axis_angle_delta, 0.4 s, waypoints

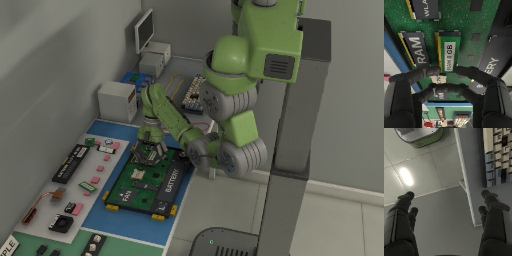R 138 -613 110, 0 0 -100, 96 -27 0, 126, tips 18 -74 147, 18 74 147, -18 74 147, -18 -74 147. L 370 33 41, 2 32 -95, -100 4 0, 23, tips 18 19 131, 18 -20 131, -18 -6 130, -18 6 130. Base. Camera -48 1121 1109, 18 -77 -62, -97 -25 2

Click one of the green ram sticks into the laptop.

right position: 0.0 0.0 0.0; ring: 0.0 0.0 0.0
left position: -0.4 0.0 -0.7; rotation: 0.03 0.05 1.00 2.3; gripper: 0.9; thumb: 0.0 -0.4 -0.2; index: 0.0 0.6 -0.3; middle: 0.0 0.3 -0.2; ring: 0.0 -0.3 -0.2
base: 0.0 0.0 0.0
